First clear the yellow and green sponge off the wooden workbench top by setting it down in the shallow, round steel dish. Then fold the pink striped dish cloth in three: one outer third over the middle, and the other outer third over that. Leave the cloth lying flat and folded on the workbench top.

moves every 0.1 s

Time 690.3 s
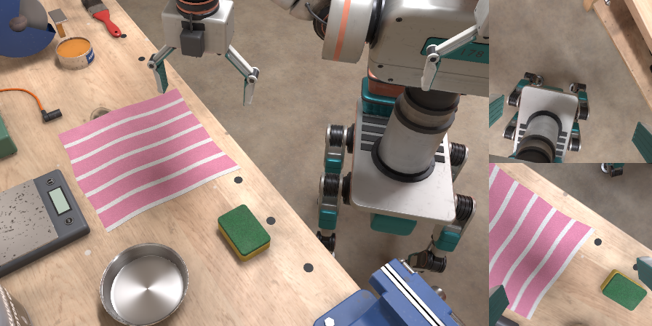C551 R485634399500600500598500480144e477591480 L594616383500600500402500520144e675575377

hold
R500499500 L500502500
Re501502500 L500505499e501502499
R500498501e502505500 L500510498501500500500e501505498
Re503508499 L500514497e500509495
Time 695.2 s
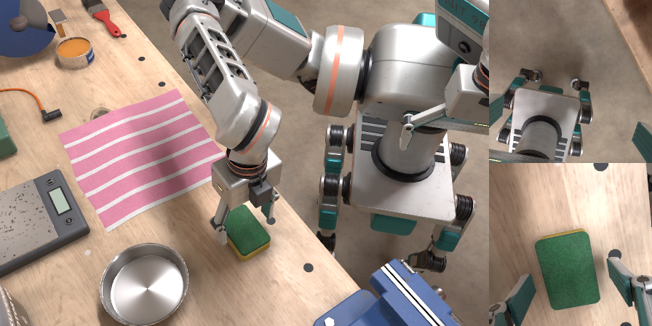C551 R503676358499600500583501555089e477613438 L593647378501600508402500520144e672604359

R500519500
R500509500
hold
R500501500500500500461
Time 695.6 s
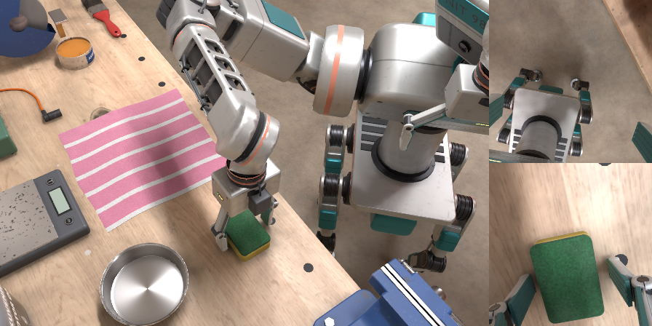C551 R504681358500600500583501555089e476615438 L593647378501600508402500520144e672604359

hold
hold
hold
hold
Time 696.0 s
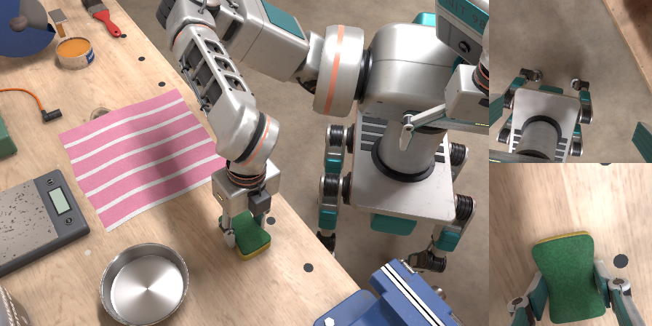C551 R503681358500600500583501555051e476615437 L593647378501600508402500520144e672604359

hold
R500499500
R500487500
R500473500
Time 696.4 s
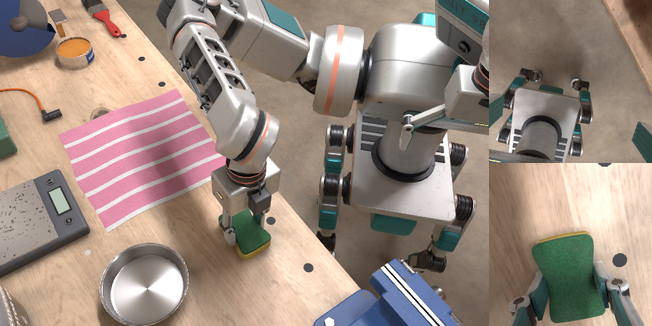C551 R503679358500600500583500555051e476615438 L593647378501600508402500520144e672604359

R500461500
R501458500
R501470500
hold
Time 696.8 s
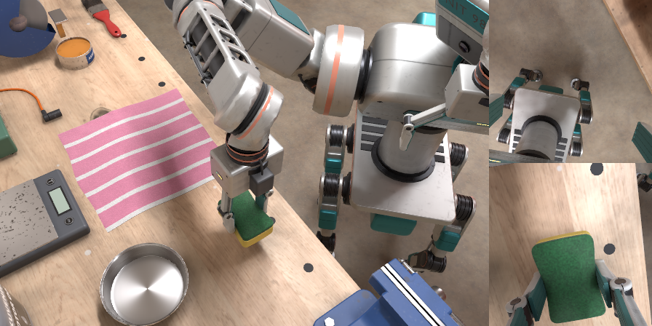C551 R504667358500600499583501555056e480609439 L593647378501600508402500520144e672604359

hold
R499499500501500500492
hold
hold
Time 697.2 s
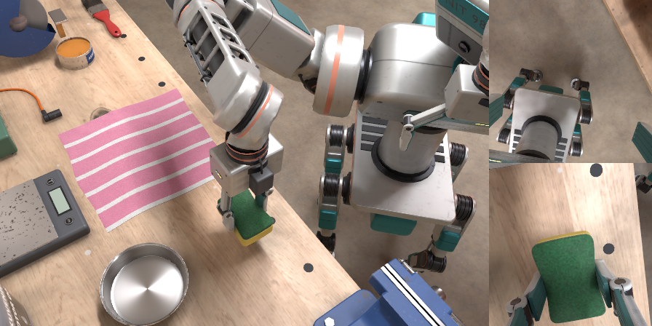C551 R504666358500600500583500555056e481608438 L593647378501600508402500520144e672604359

hold
R500500500500500500504
R500500500500500500504
R500500500500500500510
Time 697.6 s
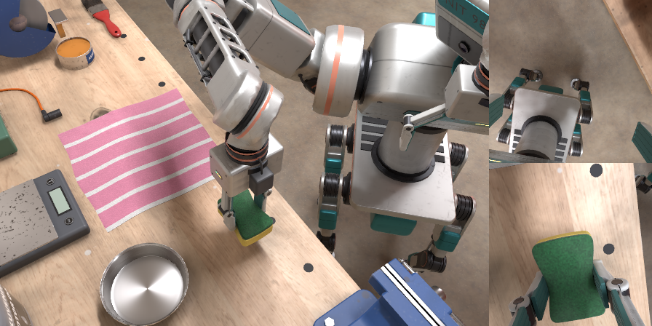C551 R503666358500600501583500555051e481608438 L593647378501600508402500520144e672604359

R500500500500500500497
hold
R500500500500500500490
hold
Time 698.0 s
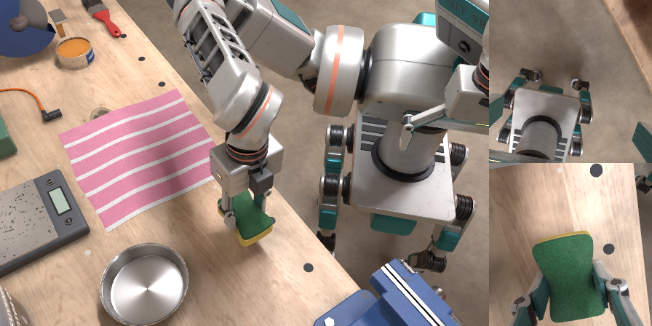C551 R503666358500600501583500555050e481608438 L593647378501600508402500520144e672604359

R498499498500499500500
R486492490500494501500
R471484481500488501500
R457481471501482502500e512493478
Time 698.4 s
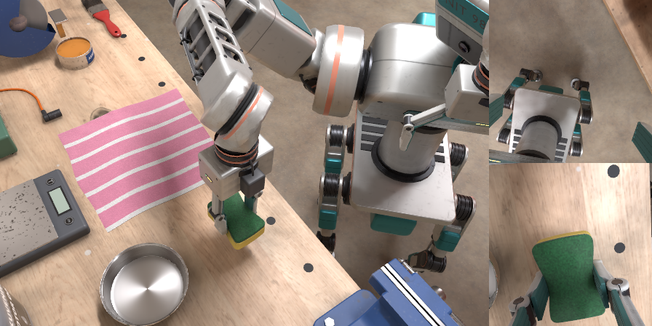C551 R499664355499600501580500560051e482607437 L593647378501600508402500520144e672604359

R449483466501480503500
R445489463501479504500
R443493462500480504500
R443497461500481504500
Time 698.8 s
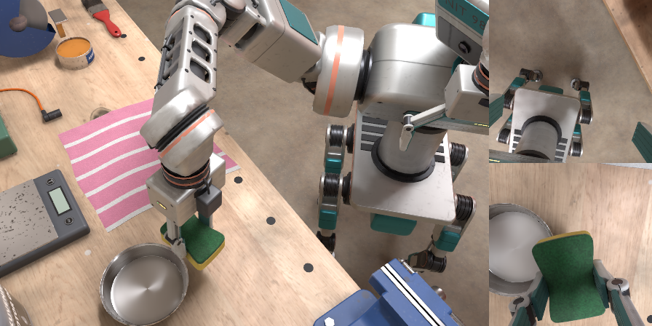C551 R482659343496600502563501577051e487605425 L593647378501600508402500520144e672604359

R444501462500482503500e509517453
R452504467500485503500e506521457
R461505475500488503500
R476503485
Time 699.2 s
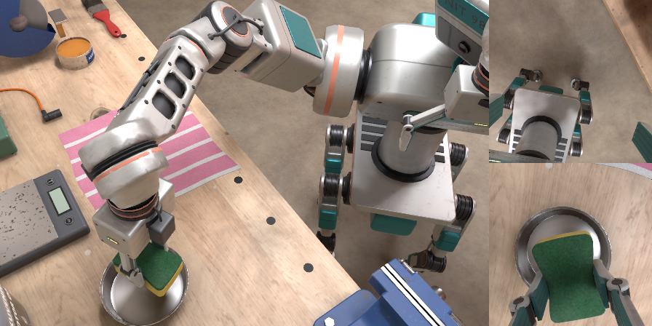C551 R464660330493600501547502588051e491611410 L593647378501600508402500520144e672604359

R489500492499496502500
hold
hold
hold
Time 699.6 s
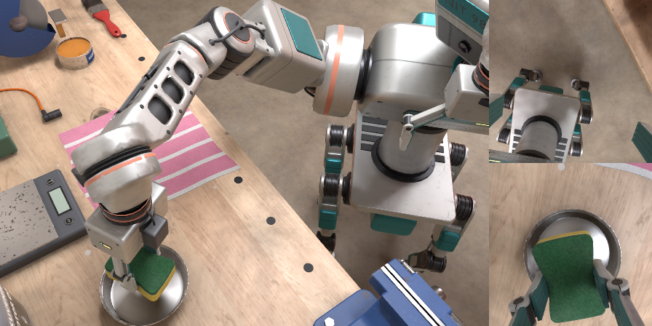C551 R462660329492600500545503589051e492612407 L593647378501600508402500520144e672604359

R500500500
R499507501499500499500
R498520503497500495500
R497531504497500494500
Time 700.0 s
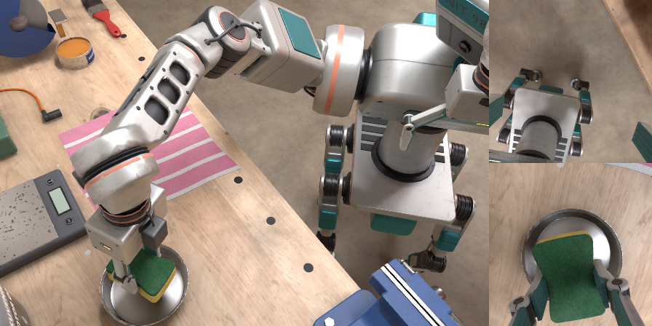C551 R462663329495600499545504589051e490613409 L593647378501600508402500520144e672604359

R497536504498500495500
R499535502
R500532501499500499500
R500526500499500499523
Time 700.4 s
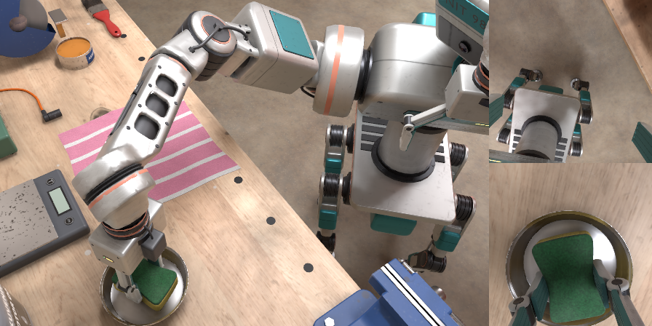C551 R461675330498600497545503589051e484618413 L593647378501600508402500520144e672604359

hold
hold
hold
R500501500
